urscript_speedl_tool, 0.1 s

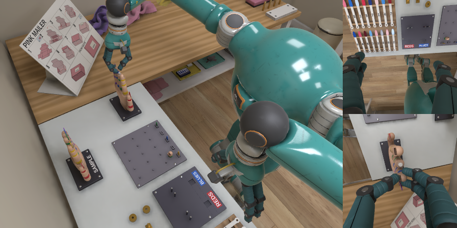R -196 643 728, -14 98 -13, -88 -18 -45, 2, tips 0 -9 143, 12 12 146, -12 9 144. L 145 550 229, 0 100 0, -44 0 90, 126, tips 0 75 145, 12 -74 147, -12 -74 147. Base. Camera 851, 1 79 62, 100 -1 0

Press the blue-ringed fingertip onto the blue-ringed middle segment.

speedl(in_tool([0.007, 0.006, -0.045, 0.00, 0.00, 0.00]), a=5) # right
rq_move(255) # right
set_thumb([0.000, 0.000, 0.000]) # right
set_index([0.000, 0.000, 0.000]) # right
set_middle([0.000, 0.000, 0.000]) # right
speedl(in_tool([0.000, 0.000, 0.000, 0.00, 0.00, 0.00]), a=5) # left
rq_move(0) # left
set_thumb([0.000, 0.000, 0.000]) # left
set_index([0.000, 0.000, 0.000]) # left
set_middle([0.000, 0.000, 0.000]) # left
set_base([0.000, 0.000, 0.00])
